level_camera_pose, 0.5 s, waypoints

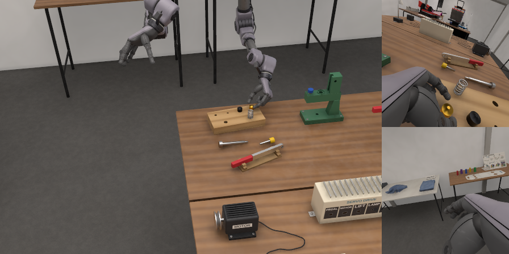R -229 833 1449, -6 71 -70, -98 9 17, 96, tips 15 -12 123, 26 105 124, 5 106 125, -16 106 122, -40 102 103. L 248 1266 1762, -69 62 -38, -56 -13 82, 18, tips 15 -23 124, 23 -70 125, 5 -43 74, -11 -40 66, -27 -38 59. Base. Camera 1330, -2 62 78, 100 4 0
R443708612494571430402509517096t500500500i500500500m500500500r500500500l500500500 L562816690431562462444487582018t500500500i500500500m500500500r500500500l500500500 B500500500

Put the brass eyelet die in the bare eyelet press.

L562820691431562462443487581009t500493500i499507500
